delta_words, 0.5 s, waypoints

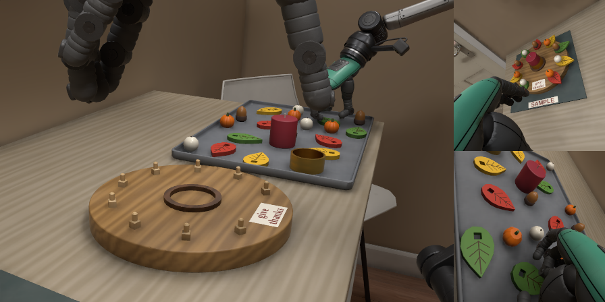R 240 269 1024, 1 100 0, -87 0 -50, 30, tips 16 16 107, 16 78 108, 6 44 74, -10 40 66, -21 39 60. L -7 50 262, 0 100 0, 100 0 -7, 96, tips 15 12 123, 21 -106 124, 4 -106 125, -13 -107 122, -28 -104 102. Base. Camera 282, 2 32 95, 100 -6 0

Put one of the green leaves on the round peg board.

R down 14 tipaway 0 close 1t500500500i500500500m500500500r500500500l500500500 L right 0 B500500500
